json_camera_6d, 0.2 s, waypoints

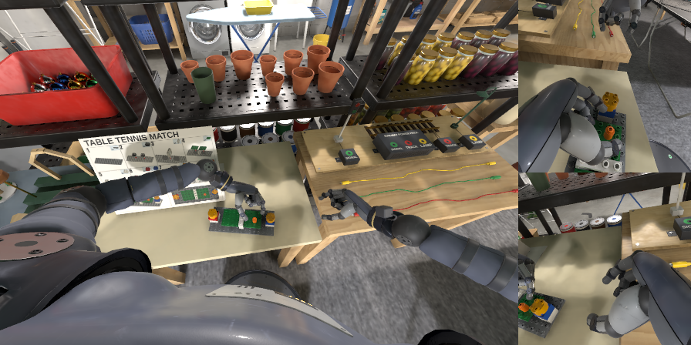R 210 111 605, -74 34 57, 6 -82 56, 32, tips 16 14 124, 15 79 125, 7 44 74, -10 40 66, -21 39 60. L -19 145 652, 27 94 19, -93 31 -21, 28, tips 16 -17 124, 15 -77 125, 7 -43 69, -10 -41 60, -22 -40 55. Camera 1455, 0 -56 -83
{"right": {"position": [0.210, 0.111, 0.605], "rotation": [-0.666, -0.452, -0.593, 0.056, -0.824, 0.564], "gripper": 0.032, "thumb": [0.016, 0.014, 0.124], "index": [0.015, 0.079, 0.125], "middle": [0.007, 0.044, 0.074], "ring": [-0.010, 0.040, 0.066], "little": [-0.021, 0.039, 0.060]}, "left": {"position": [-0.019, 0.145, 0.652], "rotation": [0.252, 0.119, -0.960, -0.930, 0.306, -0.205], "gripper": 0.028, "thumb": [0.016, -0.017, 0.124], "index": [0.015, -0.077, 0.125], "middle": [0.007, -0.043, 0.069], "ring": [-0.010, -0.041, 0.060], "little": [-0.022, -0.040, 0.055]}}

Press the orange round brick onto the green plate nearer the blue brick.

{"right": {"position": [0.210, 0.111, 0.605], "rotation": [-0.667, -0.451, -0.593, 0.056, -0.824, 0.564], "gripper": 0.032, "thumb": [0.016, 0.014, 0.124], "index": [0.015, 0.080, 0.125], "middle": [0.007, 0.044, 0.074], "ring": [-0.010, 0.040, 0.067], "little": [-0.021, 0.039, 0.060]}, "left": {"position": [-0.007, 0.112, 0.632], "rotation": [0.326, 0.078, -0.942, -0.873, 0.406, -0.269], "gripper": 0.031, "thumb": [0.015, -0.014, 0.124], "index": [0.015, -0.079, 0.125], "middle": [0.006, -0.044, 0.073], "ring": [-0.010, -0.041, 0.064], "little": [-0.022, -0.040, 0.058]}}
